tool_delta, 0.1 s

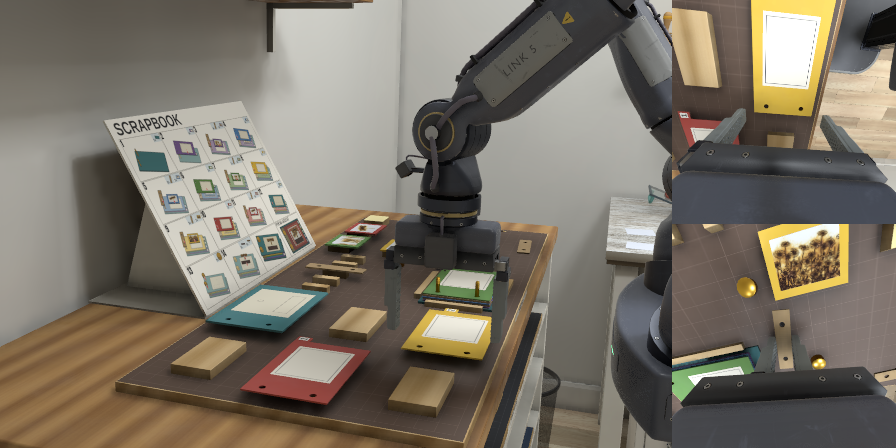R 192 349 1275, 0 100 0, 47 0 88, 21. L 128 314 868, 0 100 0, 94 0 -33, 108. Base. Camera 374, 0 22 97, 100 -1 0

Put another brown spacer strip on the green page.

R498496476500500500490 L500500500500500500500 B500500500
